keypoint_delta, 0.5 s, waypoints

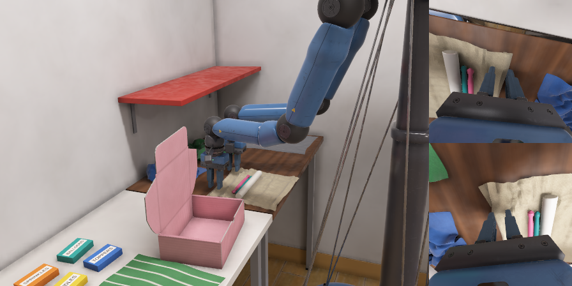R 49 607 1547, -3 100 1, 91 3 -42, 23. L -26 608 1384, -3 100 1, -90 -3 43, 26. Base. Camera 642, -1 31 95, 100 5 0

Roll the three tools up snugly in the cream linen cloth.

R501506499494499504502501500 L503506499498500502498500502 B500500500
